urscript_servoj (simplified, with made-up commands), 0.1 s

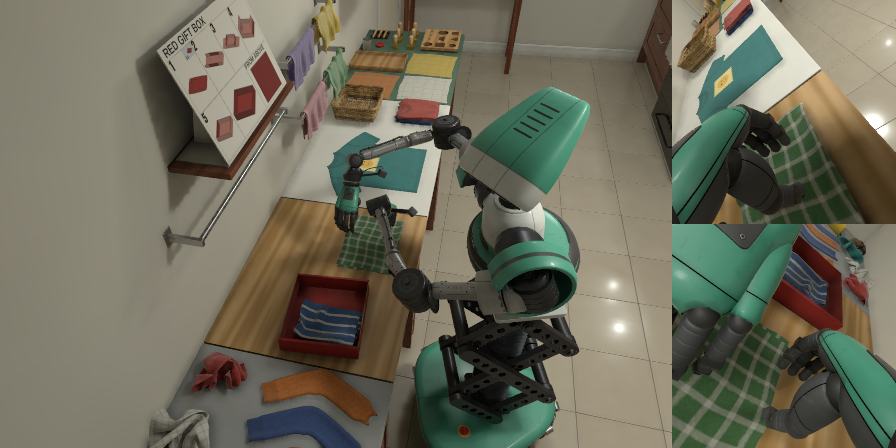R joints 54 77 -57 97 113 -65 -65, 450 -328 87, -1 -1 -100, 29 96 -2, 47, tips 15 16 124, 21 78 125, 4 78 125, -13 79 122, -27 80 109. L joints 72 -13 -81 72 79 -62 -27, 326 -289 89, -1 0 -100, 26 96 0, 47, tips 15 -16 124, 21 -78 126, 4 -78 126, -12 -78 122, -27 -79 109. Torso joints 257. Base. Camera 446 975 1303, 4 -73 -68, -100 0 -6
right: servoj([0.9424, 1.3514, -0.9871, 1.6966, 1.9746, -1.1316, -1.1318])
right: rq_move(129)
right: set_thumb([0.015, 0.016, 0.124])
right: set_index([0.021, 0.078, 0.125])
right: set_middle([0.004, 0.078, 0.125])
right: set_ring([-0.013, 0.079, 0.122])
right: set_little([-0.027, 0.080, 0.109])
left: servoj([1.2562, -0.2223, -1.4166, 1.2642, 1.3769, -1.0819, -0.4630])
left: rq_move(131)
left: set_thumb([0.015, -0.016, 0.124])
left: set_index([0.021, -0.078, 0.126])
left: set_middle([0.004, -0.078, 0.126])
left: set_ring([-0.012, -0.078, 0.122])
left: set_little([-0.027, -0.079, 0.109])
set_torso([0.257])
set_base([0.000, 0.000, 0.0000])

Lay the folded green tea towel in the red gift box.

right: servoj([0.9097, 1.3406, -1.0061, 1.6850, 1.9688, -1.0880, -1.1603])
right: rq_move(106)
right: set_thumb([0.015, 0.011, 0.124])
right: set_index([0.021, 0.082, 0.125])
right: set_middle([0.004, 0.082, 0.125])
right: set_ring([-0.013, 0.082, 0.122])
right: set_little([-0.027, 0.085, 0.109])
left: servoj([1.2740, -0.2228, -1.4937, 1.2333, 1.4274, -1.0057, -0.4820])
left: rq_move(106)
left: set_thumb([0.015, -0.011, 0.124])
left: set_index([0.021, -0.082, 0.125])
left: set_middle([0.004, -0.082, 0.125])
left: set_ring([-0.012, -0.083, 0.122])
left: set_little([-0.028, -0.085, 0.109])
set_base([0.000, 0.000, 0.0003])
